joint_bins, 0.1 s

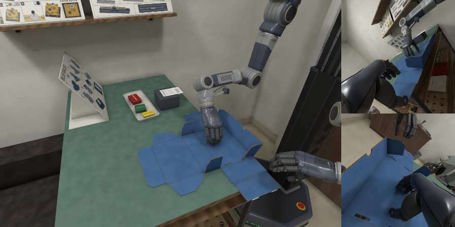R joints -4 22 -4 73 37 -85 -76, 464 -45 817, 1 0 -100, 9 100 0, 52, tips 14 13 125, 21 81 125, 4 81 125, -12 82 122, -28 84 109. L joints 28 -3 18 91 70 -97 -95, 374 233 862, 33 -43 -84, -52 66 -54, 60, tips 15 -9 124, 21 -84 125, 4 -85 126, -12 -85 122, -27 -87 109. Torso joints 644. Base. Camera 859 483 1387, -29 -77 -57, -93 37 -2

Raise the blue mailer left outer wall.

128 128 128 128 128 128 128 134 128 128 128 128 128 128 128 128 128 128 128 128 128 128 128 129 133 130 112 127 125 116 160 128 128 128 128 128 128 128 128 128 128 128 128 128 128 128 128 128 128 128
